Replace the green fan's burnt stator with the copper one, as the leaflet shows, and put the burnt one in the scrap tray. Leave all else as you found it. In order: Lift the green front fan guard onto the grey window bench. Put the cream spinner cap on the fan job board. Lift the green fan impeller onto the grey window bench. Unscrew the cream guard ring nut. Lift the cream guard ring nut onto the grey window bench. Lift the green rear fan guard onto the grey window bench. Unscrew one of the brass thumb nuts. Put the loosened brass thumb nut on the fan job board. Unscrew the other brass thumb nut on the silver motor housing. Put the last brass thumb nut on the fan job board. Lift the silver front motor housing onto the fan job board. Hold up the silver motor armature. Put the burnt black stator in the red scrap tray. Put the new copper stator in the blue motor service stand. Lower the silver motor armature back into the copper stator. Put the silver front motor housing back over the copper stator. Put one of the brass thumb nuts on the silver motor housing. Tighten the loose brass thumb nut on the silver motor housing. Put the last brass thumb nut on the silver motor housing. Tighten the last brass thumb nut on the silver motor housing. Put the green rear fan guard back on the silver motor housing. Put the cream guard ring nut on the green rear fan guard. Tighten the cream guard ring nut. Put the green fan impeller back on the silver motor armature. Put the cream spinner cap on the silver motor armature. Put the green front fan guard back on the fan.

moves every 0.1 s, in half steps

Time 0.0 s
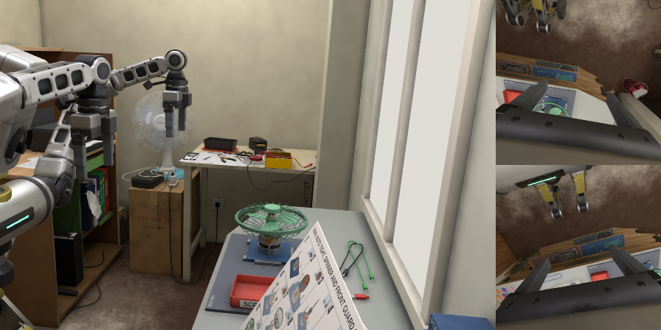C514 R418566483500600500515500599110e386528421 L447561582500600500515500599110e381535577

hold
R500496500 L500496500
R500488500e500488500 L500488500e500488500
R500476500e500472500 L500476500e498474501
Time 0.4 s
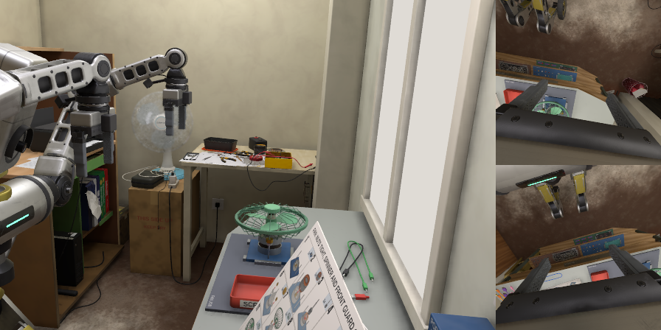C514 R418564483500600500515500599110e386527421 L447559582500600500515500599110e381534577

R500462500e500460500 L500464500e498462501
R500452500e500458500 L500454500e502456499
R500448500e500456503 L500446500e505454496
R500450500e500458503 L500448500e503456497
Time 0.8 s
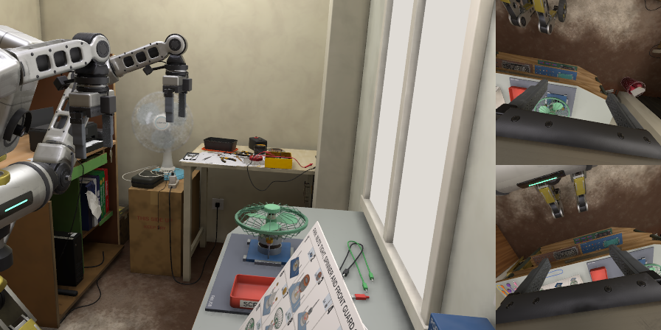C514 R418553483500600500515500599110e386518421 L447548582500600500515500599110e382525577

R500456500e500458500 L500456500e502458499
R500458500e500458500 L500458500e500458500
R500458500e500458500 L500458500e500458500
R500458500e500458500 L500458500e500458500
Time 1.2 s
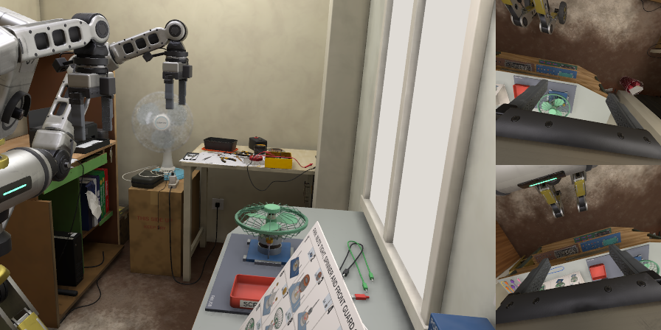C514 R418544483500600500515500599110e386509421 L447539582500600500515500599110e382516576

R500460500e500458500 L500458500e500458500
R500460500e500458500 L500460500e500458500
R500460500e500458500 L500460500e498458501
R500460500e500458500 L500460500e498458501
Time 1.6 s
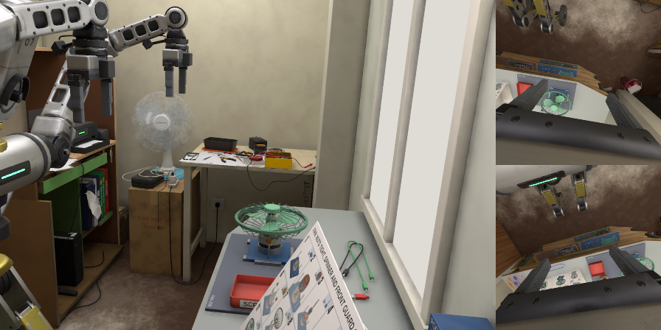C514 R418535483500600500515500599110e386500421 L447530582500600500515500599110e382507576

R500458500e500458500 L500458500e500458500
R500458500e500458500 L500458500e500458500
R500460500e502458499 L500460500e498458501
R500470500e502458496 L500470500e495460504
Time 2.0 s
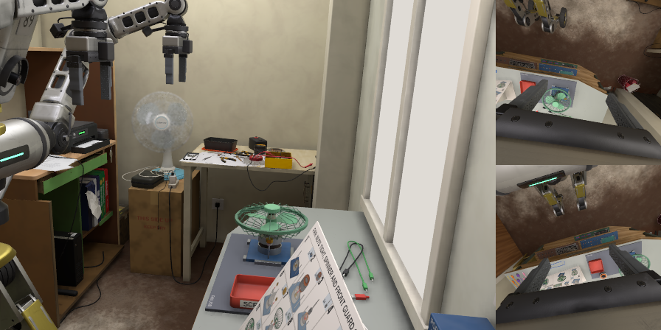C514 R418526483500600500515500599110e386491421 L447522582500600500515500599110e382498576

R500482500e500470497 L500482500e495472504
Re500488500 Le498488504
R500498500
hold
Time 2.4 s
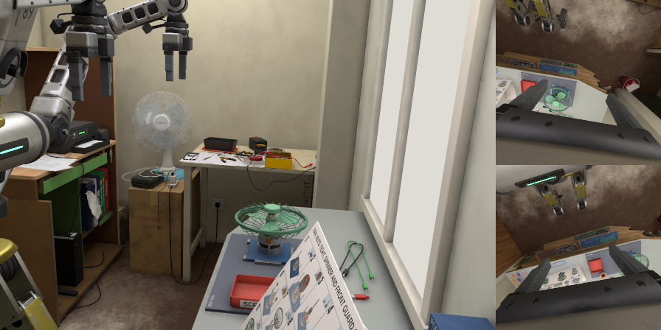C514 R418525483500600500516500599110e386487421 L447520582500600500515500599110e381494577

L500498500
hold
B500500501
B500500506
B500500514
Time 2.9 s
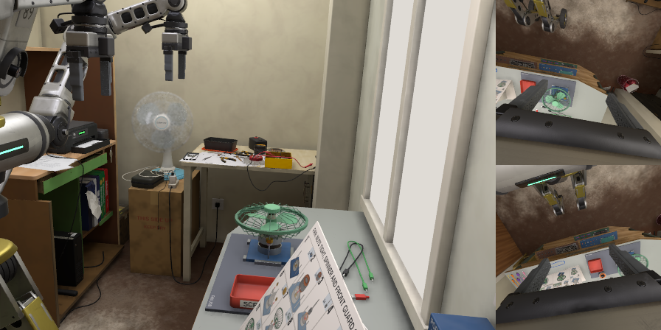C514 R418525484500600500514500599110e387487421 L446520583500600500514500599110e380494577

B500500523
L500500503 B500500532
B500500541
R500500503 L498500501 B500500549
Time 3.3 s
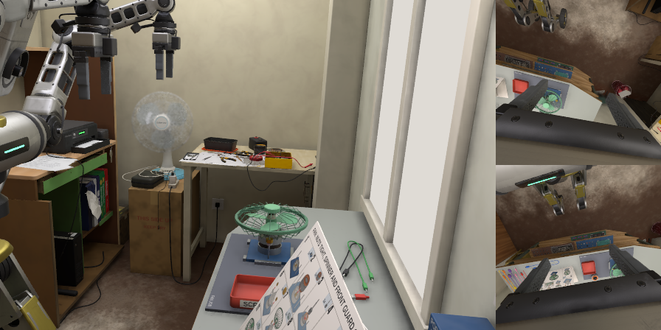C514 R418525491500600500504500600110e392487425 L435520592500600500504500600110e371494580

B500500555
L498500501 B500500562
L498500501 B500500568
B500500573
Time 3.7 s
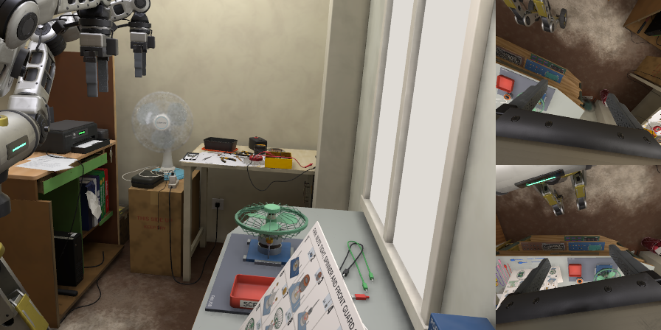C514 R414525504500600500485500599110e401487434 L411520607500600500485500599110e353494582

B500500576
B500500579
L499498498 B500500582
B500500583
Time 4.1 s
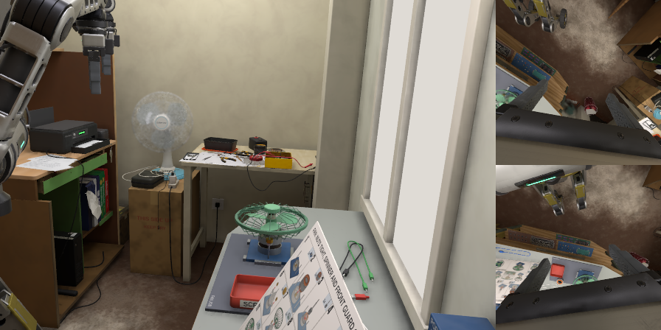C514 R407525519500600500462500592110e411487448 L379520618500600500462500592110e329494581

B500500583
L500500500 B500500582
B500500580
B500500577
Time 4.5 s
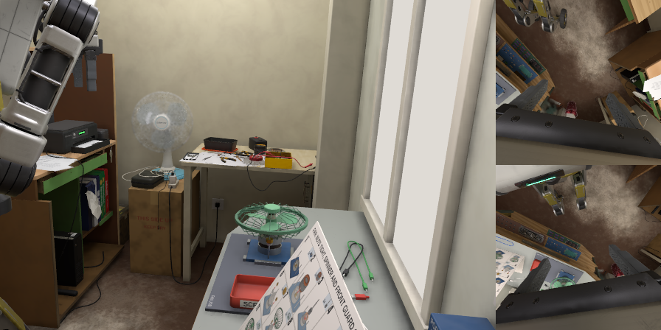C514 R396525532500600500441500580110e417487464 L345520622500600500441500580110e305494573

B500500573
B500500569
B500500563
B500500556
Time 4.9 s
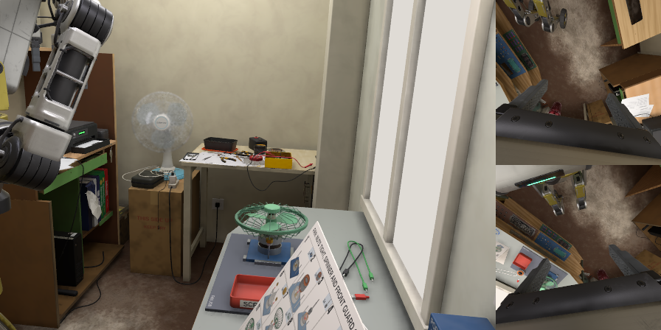C514 R384525541500600500426500567110e419487478 L317520618500600500426500567110e287494562

B500500549
L503500500 B500500542
B500500534
B500500525
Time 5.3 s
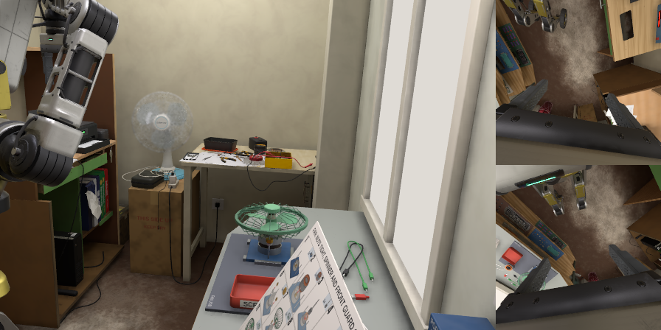C514 R377525544500600500418500558110e419487487 L301520613500600500418500558110e277494553

R502500499 B500500515
L503498500 B500500506
B504500501
L501500502 B512500500
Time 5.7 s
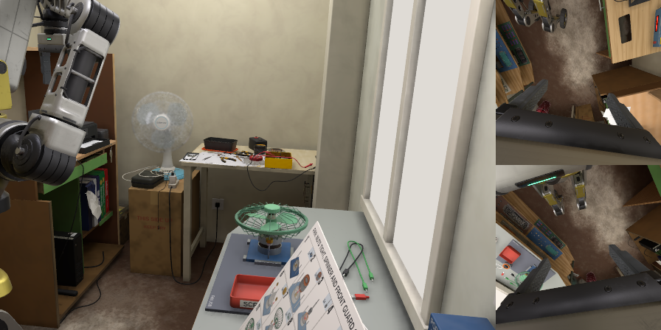C514 R376525545500600500417500556110e419487490 L300520613500600500417500556110e275494551

B521500500
B530500500
R503500503 B539500500
B546500501
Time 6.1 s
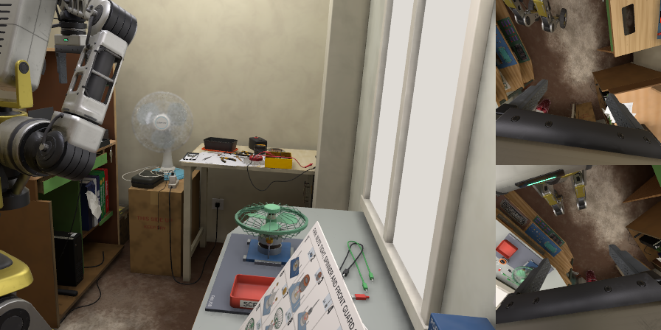C514 R384525557500600500417500556110e426487499 L307520625500600500417500556110e282494561

B553500501
B559500500
B563500500
B566500500
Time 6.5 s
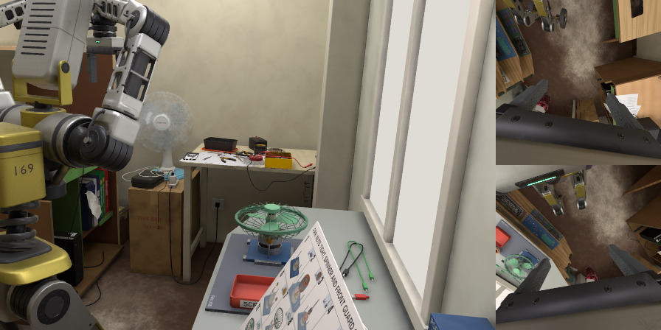C514 R399525579500600500417500556110e439487520 L322520646500600500417500556110e296494582

B569500501
B571500501
B571500500
B569500500
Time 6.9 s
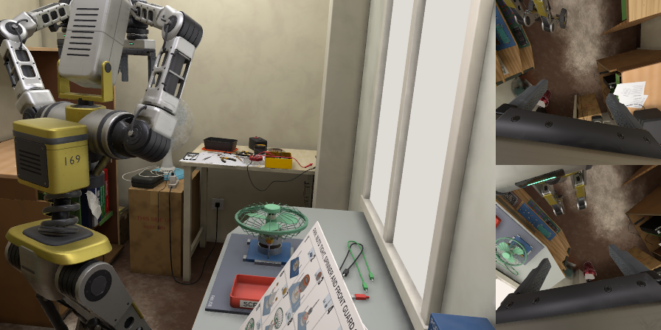C514 R416525604500600500417500556110e456487545 L339520672500600500417500556110e313494607

B566500500
B563500501
B558500500
B553500500
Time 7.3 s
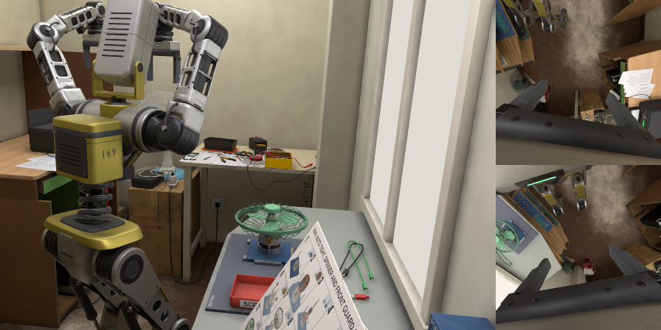C514 R431525626500600500417500556110e472487568 L354520694500600500417500556110e328494629

B546500500
B538500501
B530500500
B521500500
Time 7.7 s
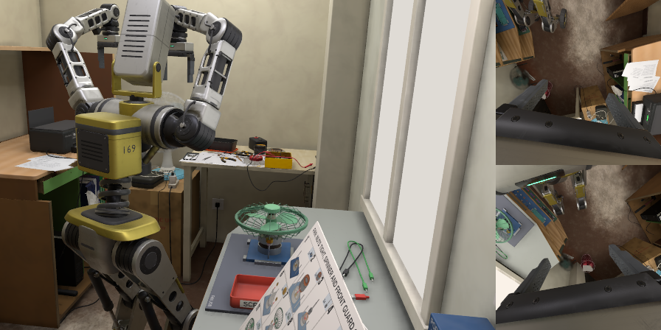C514 R439525639500600500417500556110e481487582 L362520706500600500417500556110e338494643

B512500500
B504500499
B500500494
B499500485
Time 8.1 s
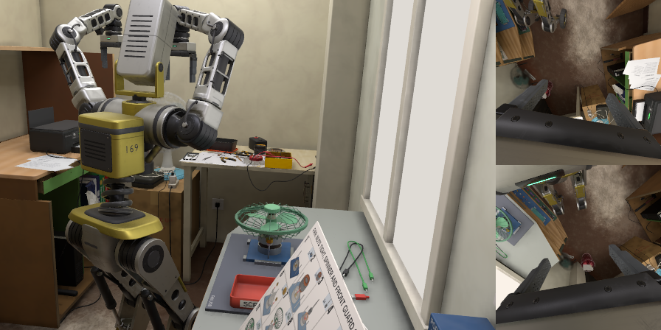C514 R441525639500600500418500557110e483487584 L364520708500600500418500557110e340494646

B500500475
R503500500 L503500500 B501500467
L503500500 B501500459
B500500451
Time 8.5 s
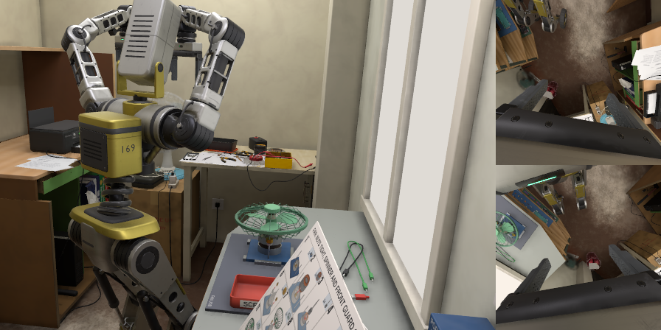C514 R448525636500600500424500565110e484487577 L379520713500600500424500565110e347494653

B500500444
L502500499 B500500438
L503500500 B500500432
B500500427
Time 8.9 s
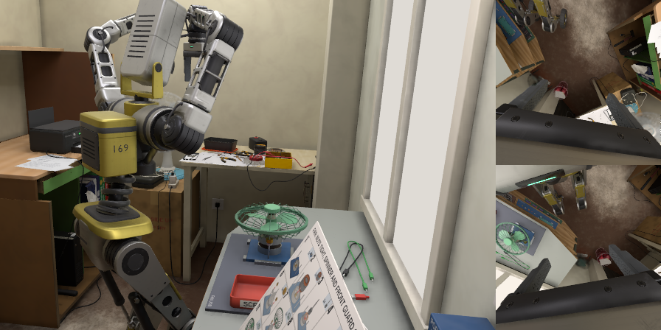C514 R459525629500600500438500579110e483487564 L406520717500600500438500579110e362494664

B500500423
R502500499 B500500420
L500500500 B500500418
B500500417
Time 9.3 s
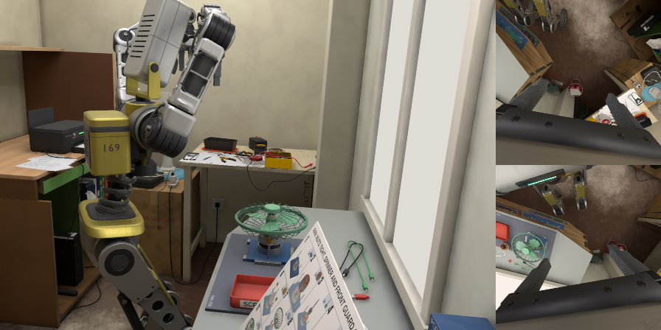C514 R470525616500600500459500591110e478487548 L440520714500600500459500591110e385494673

B500500417
B500500418
B500500420
B500500423
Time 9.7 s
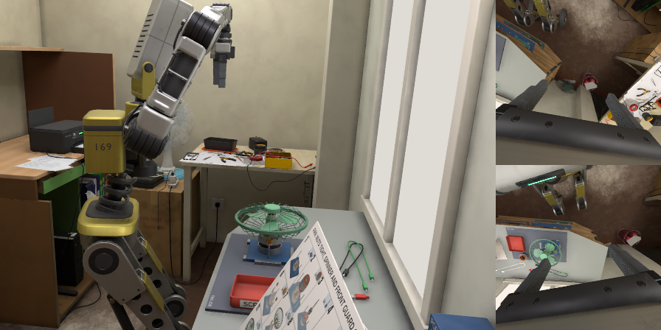C514 R478525601500600500482500598110e470487533 L473520703500600500482500598110e409494677

B500500427
B500500431
B500500437
R498500501 B500500444
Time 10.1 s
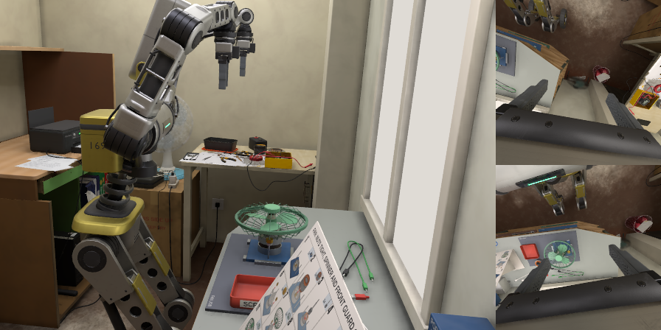C514 R482525587500600500502500600110e460487522 L497520689500600500502500600110e431494676

L498500501 B500500451
B500500458
B500500467
L498500501 B500500476
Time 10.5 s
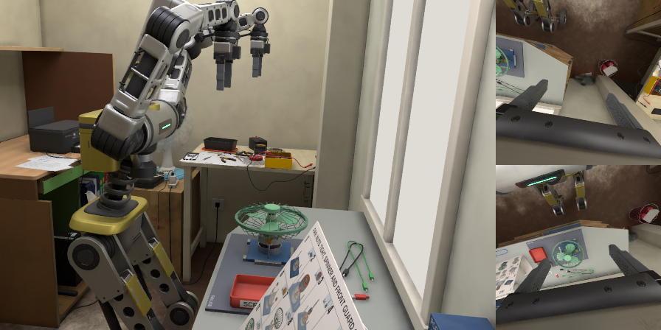C514 R483525579500600500514500599110e452487517 L510520678500600500514500599110e443494673

B500500484
R500500503 L497500503
hold
hold
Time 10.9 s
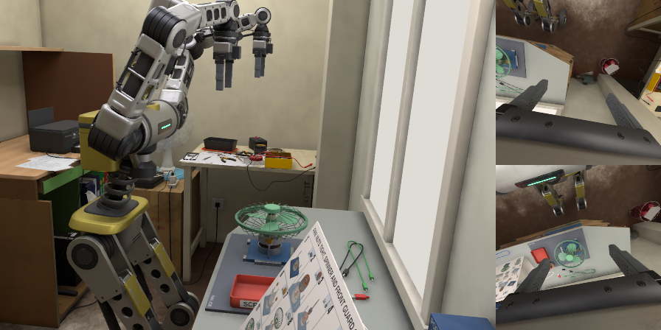C514 R483525578500600500515500599110e451487516 L511520677500600500515500599110e445494672

hold
hold
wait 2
L501500502500500497500
L505500503499500493500
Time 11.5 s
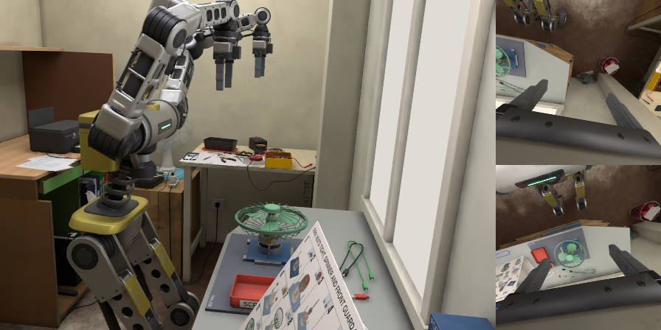C514 R483525578500600500515500599110e451487516 L512520677502600500515500599110e445494672

L509500505497502490500
L512500506497502487500
L513498507496502483500e488516523
L519496508495502478500e486522527
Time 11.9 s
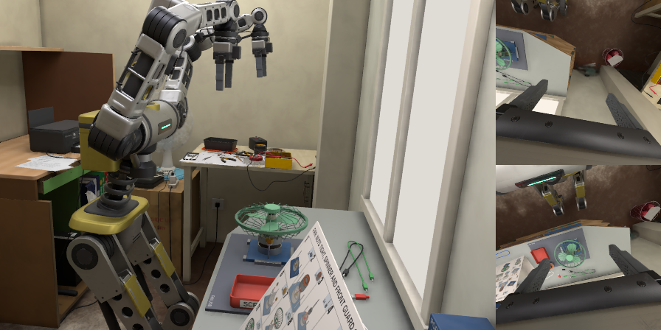C514 R483525578500600500515500599110e451487516 L514520678513599497517501599110e443496676

L523494510495504475500e484524528
L525490508495504471500e483526529
L528484506494504467500e481530534
L531480506493504462500e481536536
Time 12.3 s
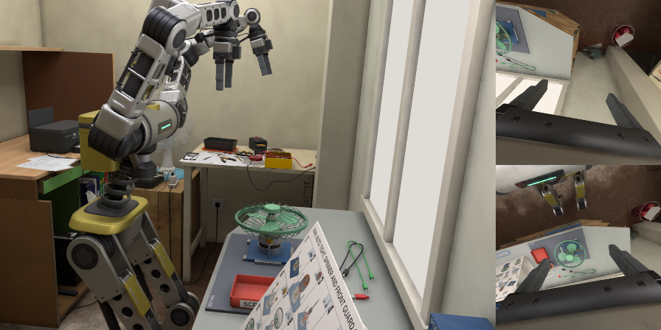C514 R483525578500600500515500599110e451487516 L520517680534594492520501598110e440502682

L532472505492504458500e479540538
L532462502489504452500e482546538
L533452499487504449500e485552538
L533442496487504446500e492556538
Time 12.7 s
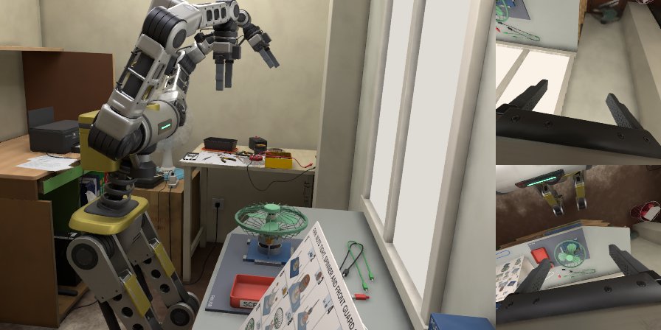C514 R483525578500600500515500599110e451487516 L527508680565575484523501597110e436512690

L533432494488504440500e496560537
L530420489486504434500e501566536
L519404485482504430500e508568532
L505390483481504425500e515574529
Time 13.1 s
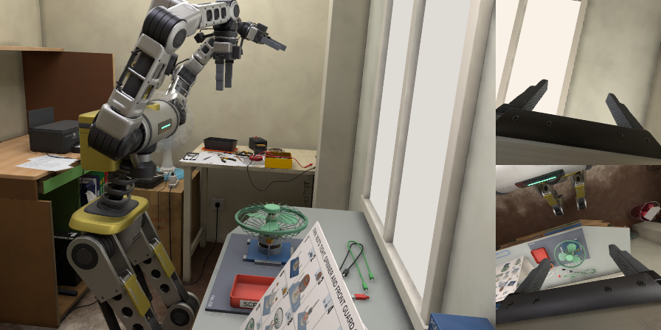C514 R483525578500600500516500599110e451487516 L532490678591533475526500596110e436525697

L494386487481502425500e522572524
L498400491481500433500e527564517
L513428497482496443500
L526452497483494450500
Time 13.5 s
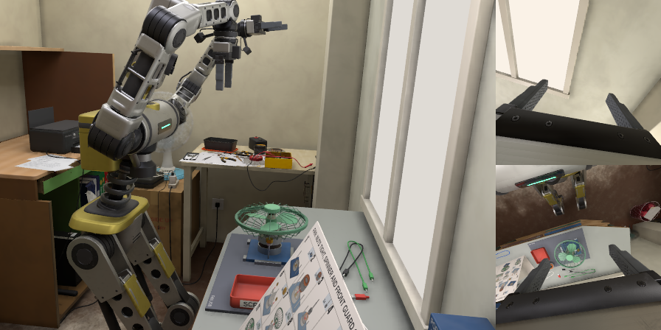C514 R483525578500600500515500599110e451487516 L533471676596484475525501597110e441538701

L525464490487496452500
L515468477491500451500
L499472464493506449500
L483476450496514447500
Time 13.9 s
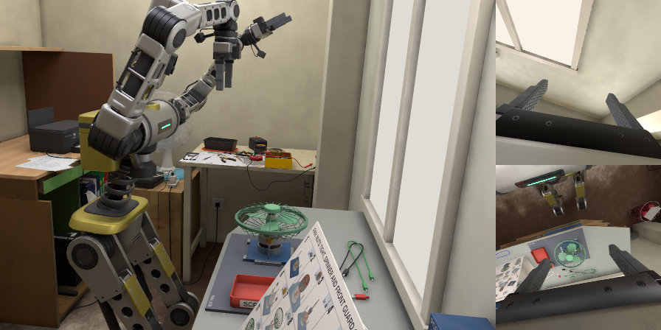C514 R483525578500600500516500599110e451487516 L534463670583449476527499596110e447546702

L467484437500522446500
L450494425506528447500e525548495
Re498502501 L444514414515528449500e519544495
L478548412533506458500e516536495
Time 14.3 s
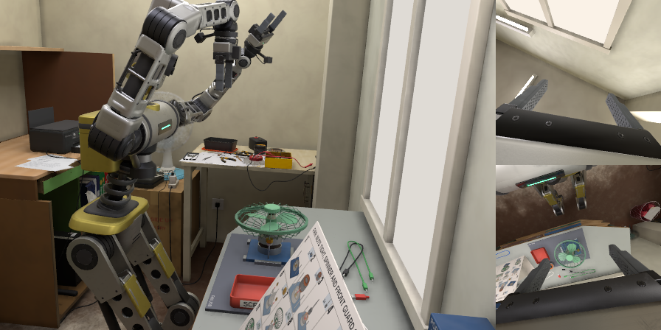C514 R483525578500600500515500599110e451488516 L524464654552426458540478589110e452557701

L528578420549478471500e518520493
L560590434556462477500e516512495
L565598437559458478500e516506495
L561604435561460477500e516506495
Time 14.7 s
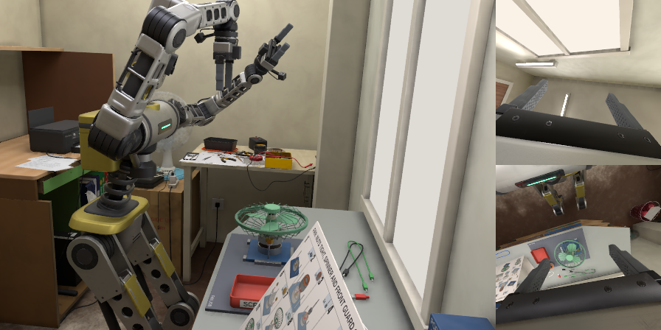C514 R483525578500600500516500599110e451487516 L536484639553436444509438578110e456561699

L554608430564464474500e516504495
L547612428565470473500e512502496
L539618427567476471500
L530624426566480470500
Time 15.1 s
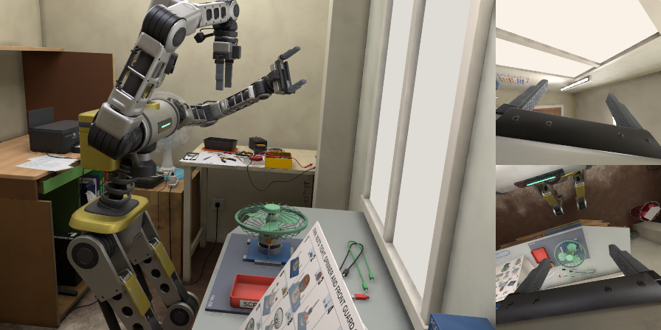C514 R483525578500600500515500599110e451487516 L545509623555456429479410539110e459562698

L522626428566484467500
L513628430568490466500e516496495
L506630434569494465500e515490496
L501632440568500463500e515494496
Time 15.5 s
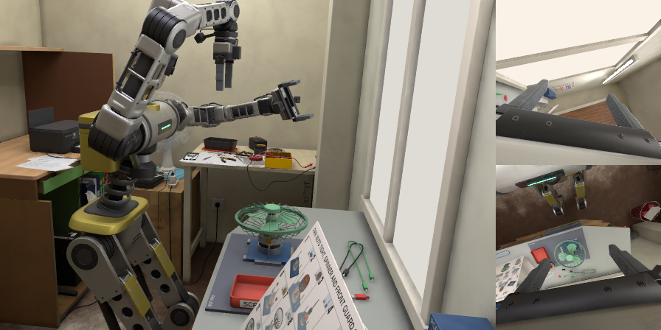C514 R483525578500600500516500599110e451488516 L548536608551481416453412491110e463563697

L493634444565504463500e515500493
L487636452564508461500e513498494
L478634456562514462500e513496494
L471628461563520460500e515498493
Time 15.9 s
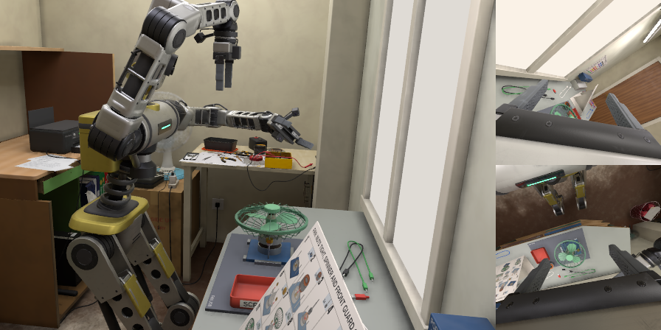C514 R483525578500600500515500599110e451488516 L544565598543508410428442461110e466563695

L453608458562534450500e519492492
L430568449561554438500e528486487
L416534447556568432500e533484484
L416522460551572433500e531478485
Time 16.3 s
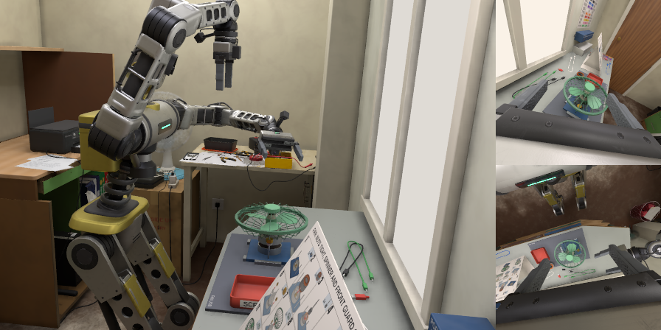C514 R483525578500600500515500599110e451487516 L529578588515534407401498484110e472561692

L423524478548570438500e532476482
L434528494545568441500e527472486
L446530510544566444500e526470484
L456528522544564449500e524472485
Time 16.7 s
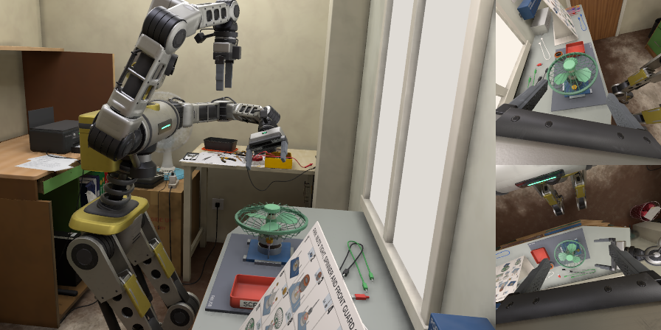C514 R483525578500600500515500599110e451487516 L516584588492562422415537538110e477555689

L466524531542562453500e520468484
L476522537540560457500e517464486
L486518543539554463500e516464485
L491514546538550467500e511470488
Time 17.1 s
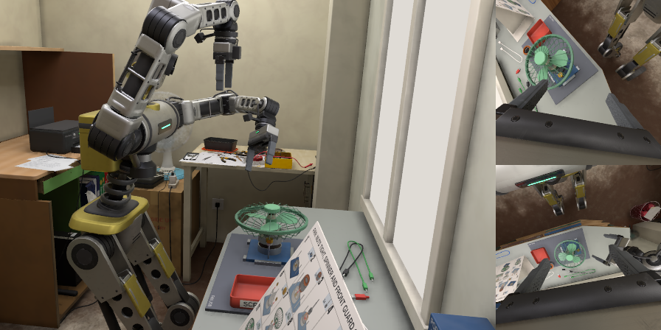C514 R483525578500600500516500599110e451487516 L511589596487585449453540579110e481548686

L497508547536546471500e511470486
L502502547534542475500e508470488
L505498547532536479500e505474491
L505496545530532483500e505476491
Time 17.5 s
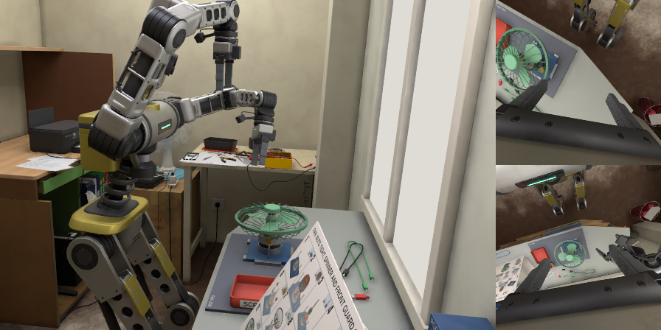C514 R483525578500600500515500599110e451487516 L512589606492596475485524596110e483542684

L506494539527528486500e504478492
L508492535524526488500e502478493
L507490531522522490500e502480493
L506490526519516492500e502484493
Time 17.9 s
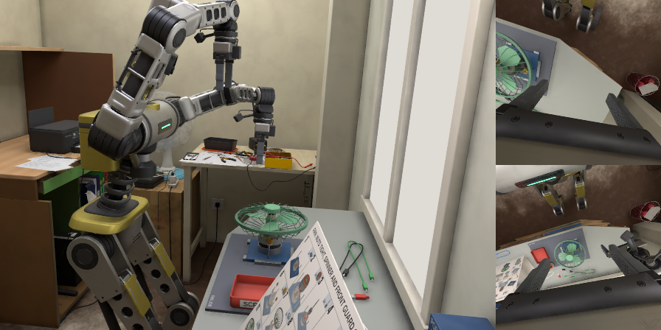C514 R483525578500600500515500599110e451487516 L513587614498600493505507600110e483538682

L504492520513512494500e501488494
L504494515510508497500
L503496510506506498500
hold
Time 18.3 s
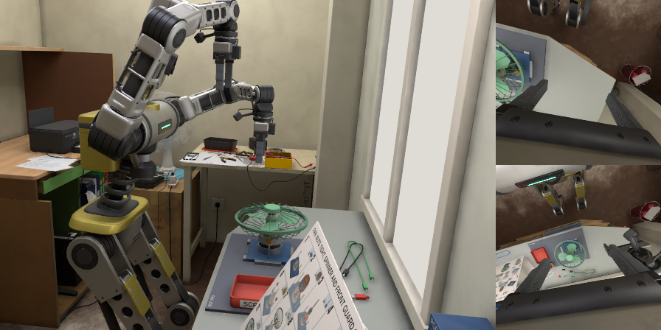C514 R483525578500600500515500599110e451487516 L514586616500600499511501599110e483536682

L500500500502500499500
hold
L500500500
hold
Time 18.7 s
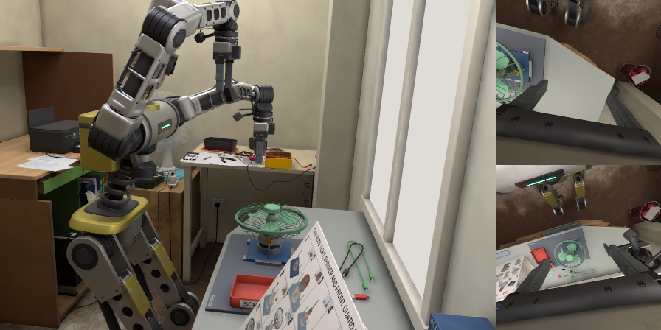C514 R483525578500600500515500599110e451487516 L514586616500600500511500599110e483536682

R502510490500500500460 L500500500500500500460
R509526472500500500460 L500500500500500500460
R517546448500500500460 L500500500500500500460
R522562428500498500472 L500500500500500500485
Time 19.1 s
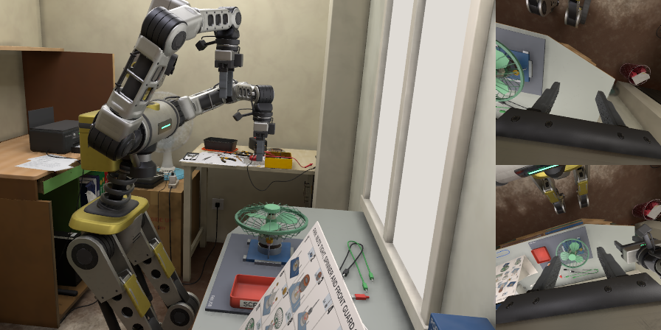C514 R485532571500600500515500599052e452488510 L514586617500600500511500599062e483536682

R526574417e507522420 L501502486
R528580413e503526421 L504504463
R526580412500498500500e504530422 L507506435
R526580412e504536425 L511508412
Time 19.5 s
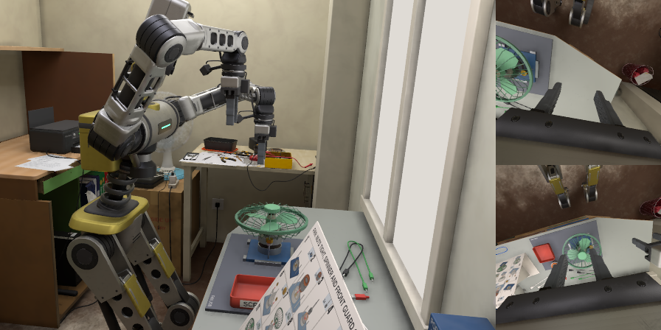C514 R491549552500600500514500599041e453494492 L515587607500600500511500599062e488534676

R528580411e502540429 L512510395
R528580411e500542433 L513512389498500501500
R526580412500498500500e498544437 L513512386
R526580412e495546440 L513514386
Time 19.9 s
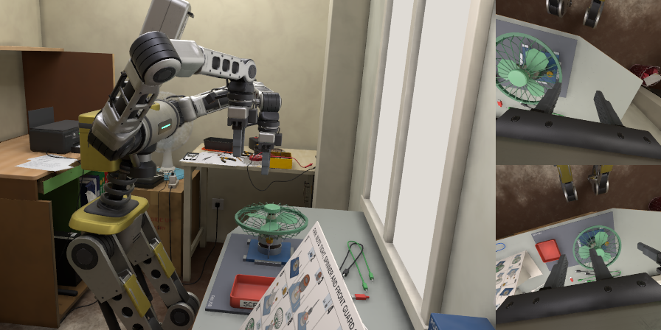C514 R497567533500600500513500599041e453503477 L518590583499600500511500599062e500531656

R526580412e494548445 L515514385
R526580412499498498500e494550448 L513516386
R528580413e492552452 L513518389
R528580411500498500500e495566450 L512520397
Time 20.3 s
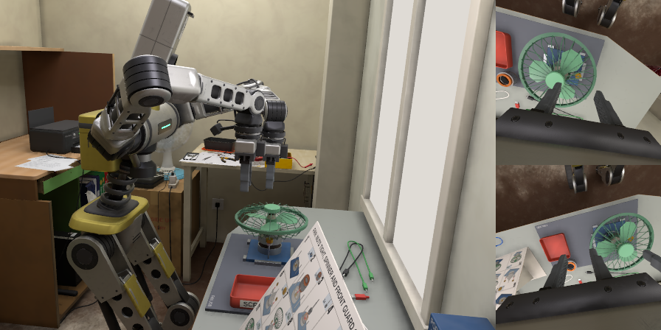C514 R502584514500600500512500599041e451514466 L520593559499600500511500599062e505532632

R528578413e494572451 L510522417
R526576415e493574457 L507524442
R523566427e492560468 L506520469
R517550442499498498500e495542481 L504510489
